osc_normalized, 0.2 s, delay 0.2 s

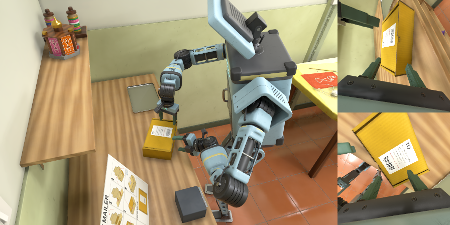R 397 35 142, 0 0 -100, 93 -36 0, 72. L 333 162 99, 79 -39 -47, -43 20 -88, 68. Base. Camera 297 1010 1095, 7 -74 -67, -100 -9 0

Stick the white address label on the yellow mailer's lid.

[0.009, -0.112, 0.064, -0.002, 0.002, -0.047, -1.00, 0.035, 0.224, 0.021, 0.003, -0.005, -0.103, -1.00, 0.000, 0.000, 0.000]
